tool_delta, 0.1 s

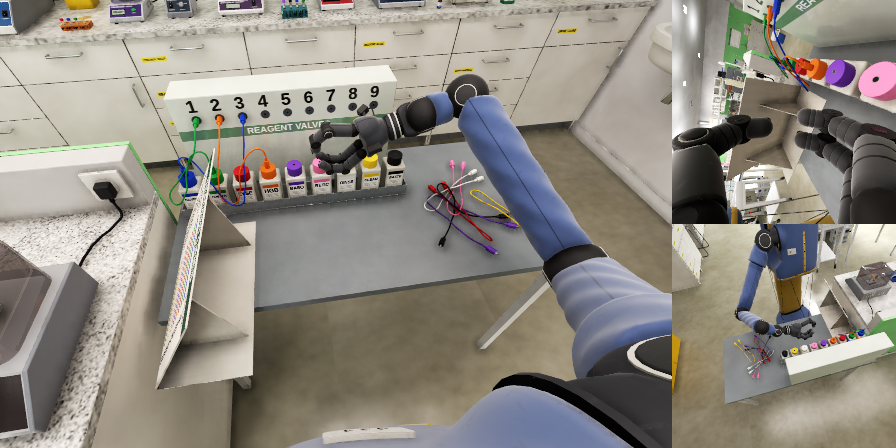R -51 486 618, -94 33 -14, 28 92 28, 26, tips 0 -25 158, 15 24 160, -15 24 160. Base. Camera 1509, 0 77 64, 100 0 0

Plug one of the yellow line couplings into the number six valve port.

R494507479517479508500i500501500m500500500 B500500500
